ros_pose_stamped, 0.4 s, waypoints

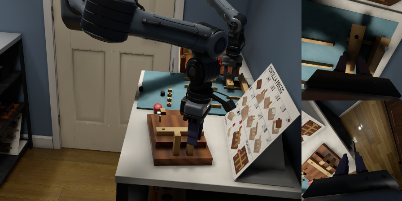R 399 -331 204, 0 0 -100, -17 -99 0, 24. L 452 535 47, 0 0 -100, 98 20 0, 29. Base. Camera 483 -1231 759, -21 87 -45, 96 26 5
right_pose: {position: {x: 0.3994, y: -0.3308, z: 0.2039}, orientation: {x: -0.996, y: 0.085, z: 0.001, w: 0.001}}
right_gripper: {position: 0.0236}
left_pose: {position: {x: 0.4524, y: 0.5349, z: 0.0466}, orientation: {x: 0.633, y: 0.774, z: 0.000, w: 0.000}}
left_gripper: {position: 0.0291}
base: {forward: 0.0000, left: 0.0000, turn_left: 0.000}

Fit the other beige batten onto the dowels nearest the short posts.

right_pose: {position: {x: 0.3997, y: -0.3302, z: 0.2037}, orientation: {x: -0.996, y: 0.085, z: 0.000, w: 0.002}}
left_pose: {position: {x: 0.4406, y: 0.4947, z: 0.0886}, orientation: {x: 0.675, y: 0.738, z: -0.001, w: 0.000}}
left_gripper: {position: 0.0000}
base: {forward: 0.0000, left: 0.0001, turn_left: 0.000}
